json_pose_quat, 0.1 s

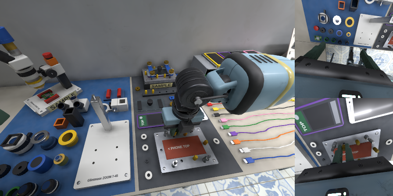R 414 -108 42, 0 1 -100, 11 -99 -1, 10. L 335 300 264, 1 1 -100, 0 -100 -1, 110. Base. Camera 223 -2 412, 71 -2 -71, -3 -100 0
{"right": {"position": [0.414, -0.108, 0.042], "rotation": [0.006, -0.998, -0.055, 0.000], "gripper": 0.010}, "left": {"position": [0.335, 0.300, 0.264], "rotation": [0.004, -1.000, -0.001, -0.005], "gripper": 0.110}, "base": [0.000, 0.000, 0.000]}

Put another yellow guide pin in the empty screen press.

{"right": {"position": [0.414, -0.108, 0.040], "gripper": 0.000}, "left": {"position": [0.334, 0.300, 0.264]}}
